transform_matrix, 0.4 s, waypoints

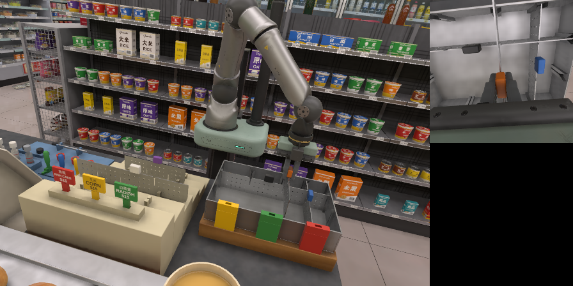R 390 308 123, 0 0 -100, -1 100 0, 14. Base. Camera 1139 206 548, -88 -18 -43, -25 96 11
matrix: -1.000 -0.009 0.001 0.390 -0.009 1.000 -0.004 0.308 -0.001 -0.004 -1.000 0.123; gripper: 0.014
base: 0.000 0.000 0.000

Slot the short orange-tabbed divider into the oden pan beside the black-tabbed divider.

matrix: -1.000 -0.008 0.002 0.390 -0.008 1.000 -0.004 0.307 -0.002 -0.004 -1.000 0.084; gripper: 0.000
